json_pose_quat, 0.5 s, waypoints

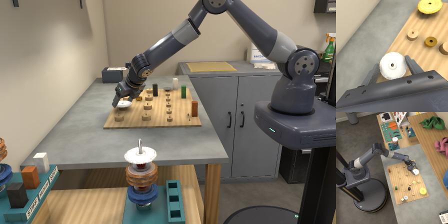R 687 -229 944, 39 -51 -77, -79 -61 1, 73. Base. Camera 653 862 1302, -14 -92 -36, -99 15 -2
{"arm": {"position": [0.687, -0.229, 0.944], "rotation": [0.154, 0.845, -0.411, 0.306], "gripper": 0.073}, "base": [0.000, 0.000, 0.000]}

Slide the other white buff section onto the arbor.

{"arm": {"position": [0.683, -0.189, 1.001], "rotation": [0.146, 0.855, -0.390, 0.310], "gripper": 0.063}}
